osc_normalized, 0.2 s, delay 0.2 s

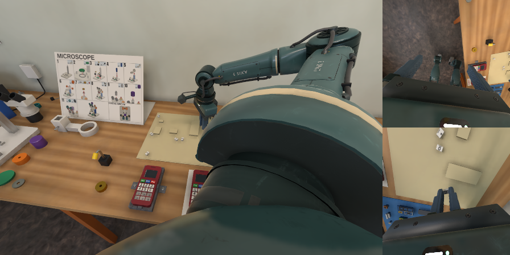R 297 -504 847, 0 -1 -100, 80 -60 1, 13. L 471 96 1120, 0 0 -100, 0 -100 0, 110. Base. Head -57 43. Camera 74 -69 1285, 40 -61 -68, -84 -55 0

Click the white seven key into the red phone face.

[0.029, 0.345, -0.003, -0.002, 0.001, 0.287, 0.84, 0.000, 0.000, 0.000, 0.000, 0.000, 0.000, -1.00, 0.000, 0.000, 0.000, 0.000, 0.000]
